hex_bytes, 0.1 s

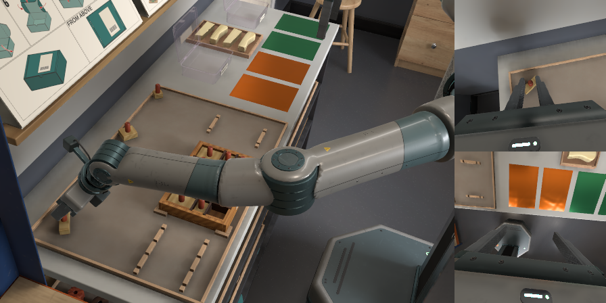R 358 692 1377, 0 100 0, 41 0 91, 128. L -303 888 768, -52 82 23, 40 0 92, 29. Base. Camera 953, 5 66 75, 100 -8 0

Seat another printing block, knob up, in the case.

8008008008008008000007F0805816800800800C6A800800800
